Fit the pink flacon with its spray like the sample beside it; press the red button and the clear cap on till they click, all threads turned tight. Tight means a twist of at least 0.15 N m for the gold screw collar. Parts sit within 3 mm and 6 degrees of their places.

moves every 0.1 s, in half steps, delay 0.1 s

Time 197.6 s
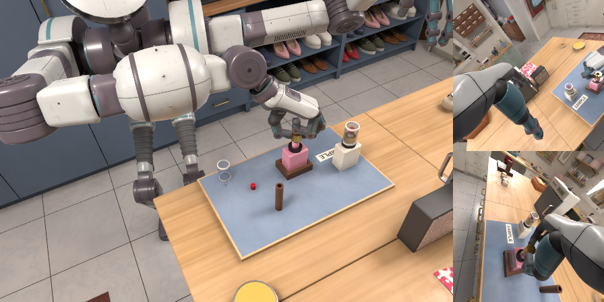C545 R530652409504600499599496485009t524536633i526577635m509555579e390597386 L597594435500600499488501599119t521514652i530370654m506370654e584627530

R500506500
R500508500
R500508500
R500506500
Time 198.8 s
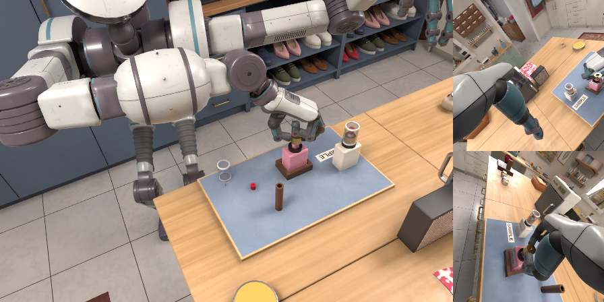C545 R530654409504600499599496485009t524536633i526577635m509555579e390598386 L597594435500600499488501599119t521514652i530370654m506370654e584627530

Re502488504
hold
hold
hold
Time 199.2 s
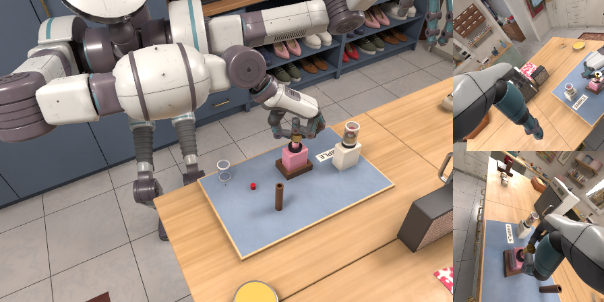C545 R530652409504600499599496485009t524536633i526577635m509555579e390596387 L597594435500600499488501599119t521514652i530370654m506370654e584627530

hold
hold
R499502502
R500504500
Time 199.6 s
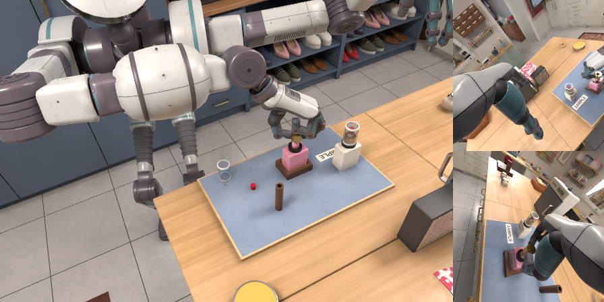C545 R530652409504600499599496485009t524536633i526577635m509555579e390596387 L597594435500600499488501599119t521514652i530370654m506370654e584627530

R500506500
R500508500
R502508501
R500508500
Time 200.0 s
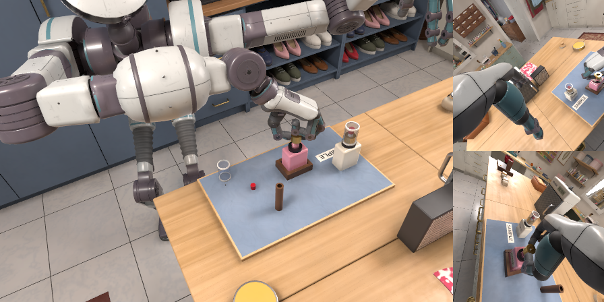C545 R530653409504600499599496485009t524536633i526577635m509555579e390596386 L597594435500600499488501599119t521514652i530370654m506370654e584627530

R500508500
R500506500
R500506500
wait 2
R500500500
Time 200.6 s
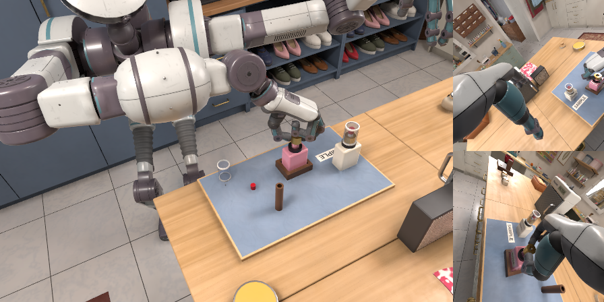C545 R530654410504600499599496485009t524536632i526577635m509555579e390597386 L597594435500600499488501599119t521514652i530370654m506370654e584627530

R500494500
R500488500
R500484500
hold
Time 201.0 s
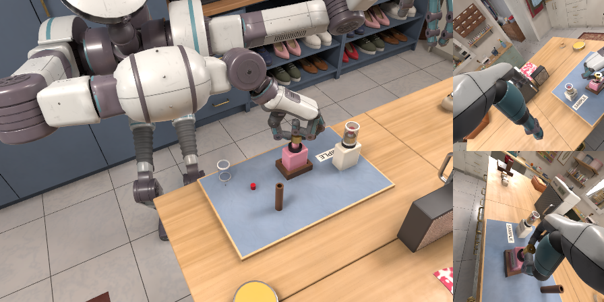C545 R530652410504600499599496485009t524536633i526577635m509555579e390597386 L597594435500600499488501599119t521514652i530370654m506370654e584627530

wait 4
R500500500
hold
hold
R500502500
R501504498
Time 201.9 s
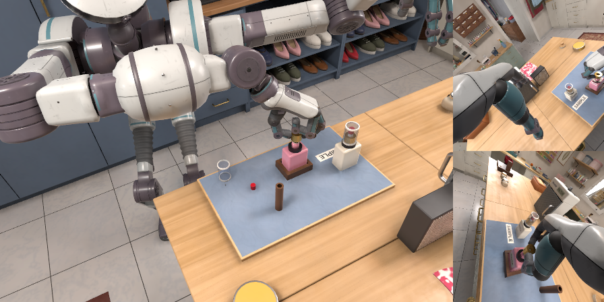C545 R530652410504600499599496485009t524536633i526577635m509555579e390596386 L597594435500600499488501599119t521514652i530370654m506370654e584627530

R501506498
R500508500
R500508500
R500508500
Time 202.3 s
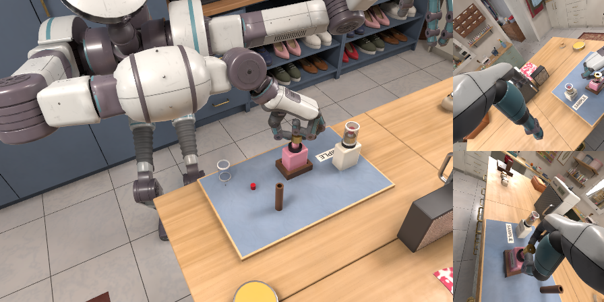C545 R530653409504600499599496485009t524536633i526577635m509555579e390597386 L597594435500600499488501599119t521514652i530370654m506370654e584627530

R500506500
R500506500
R500506500
hold
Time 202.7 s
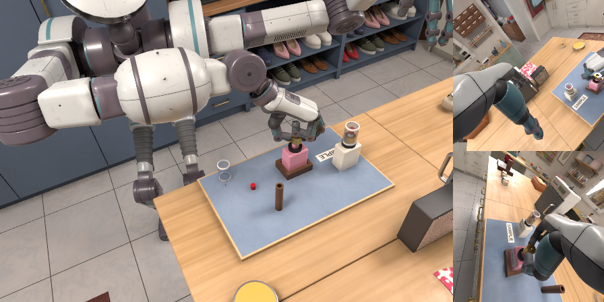C545 R530654409504600499599496485009t524536632i526577635m509555579e390597386 L597594435500600499488501599119t521514652i530370654m506370654e584627530

hold
R500500500
R500494500t502507498i501492497m500501499
R500488500
R500484500
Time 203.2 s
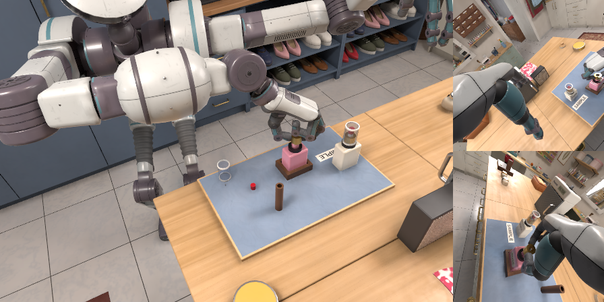C545 R530653409504600499599496485010t525536633i526577635m509556579e390597386 L597594435500600499488501599119t521514652i530370654m506370654e584627530

hold
hold
hold
hold
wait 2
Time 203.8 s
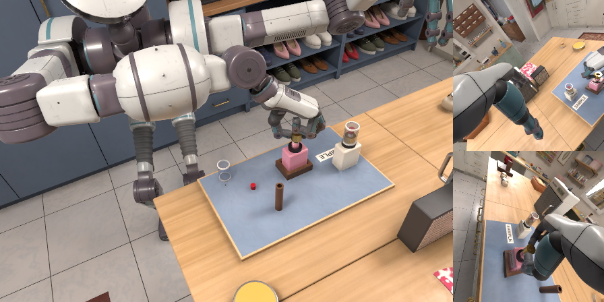C545 R530652409504600499599496485010t525536633i526577635m509556578e390596386 L597594435500600499488501599119t521514652i530370654m506370654e584627530

R500502500499500502500
R500504500497500500500
R500506500
R498508499
R498508499
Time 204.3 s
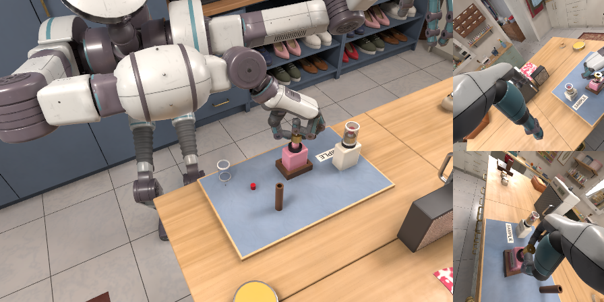C545 R530653409504600498599496485010t525536633i526577635m509556578e390596387 L597594435500600499488501599119t521514652i530370654m506370654e584627530

R500508500
R502506501
R502506501
R500506500
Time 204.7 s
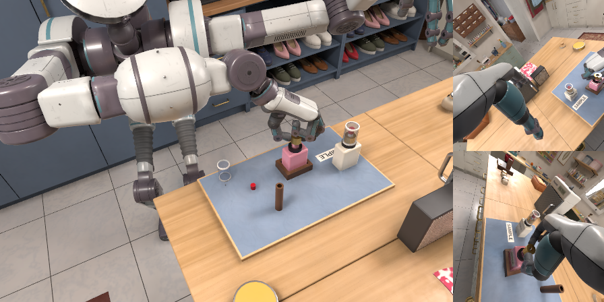C545 R530654409504600498599496485010t525536633i526577635m509556578e390597386 L597594435500600499488501599119t521514652i530370654m506370654e584627530

hold
hold
R500500500
R500494500
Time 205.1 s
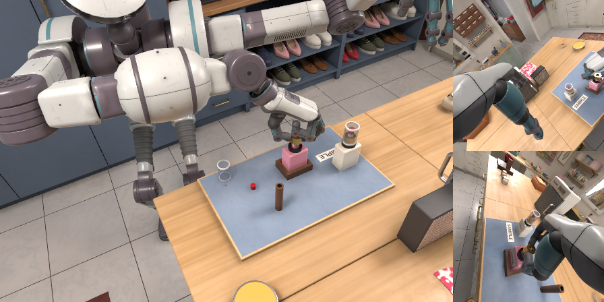C545 R530654409504600498599496485010t525536632i526577635m509556578e390597386 L597594435500600499488501599119t521514652i530370654m506370654e584627530

R500488500
R500484500
hold
R500496500
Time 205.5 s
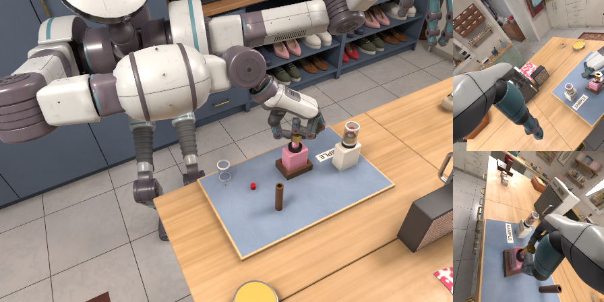C545 R530652409504600498599496485010t525536633i526577635m509556578e390596386 L597594435500600499488501599119t521514652i530370654m506370654e584627530

hold
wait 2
R500506500499500502500
R499510502
R500510503
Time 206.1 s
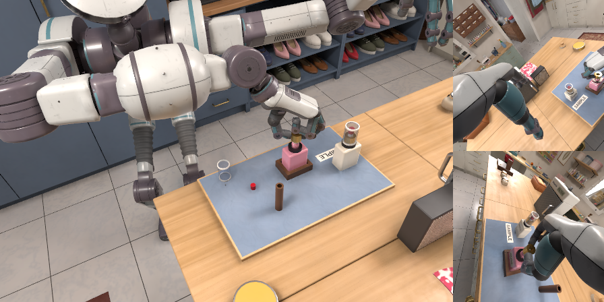C545 R530652409503600497599497485010t525536633i526577635m509556578e390596387 L597594435500600499488501599119t521514652i530370654m506370654e584627530

R500506500
R500506500
hold
R500504500
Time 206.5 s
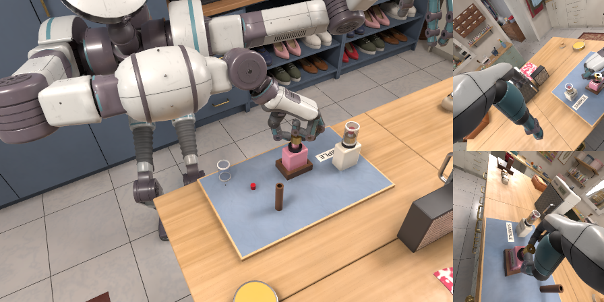C545 R530654409503600497599497485010t525536633i526577635m509556578e391597386 L597594435500600499488501599119t521514652i530370654m506370654e584627530

R500504500
R500504500e499494502
hold
hold
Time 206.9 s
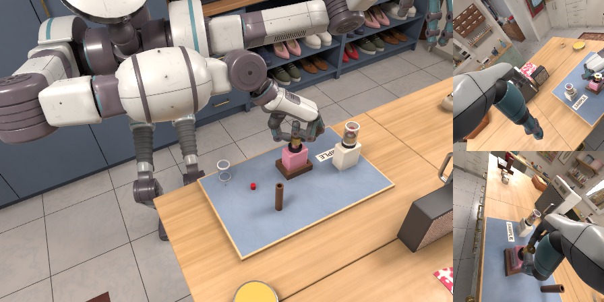C545 R530654409503600497599497485010t525536633i526577635m509556578e391596387 L597594435500600499488501599119t521514652i530370654m506370654e584627530

R500502500
hold
hold
hold
R500504500
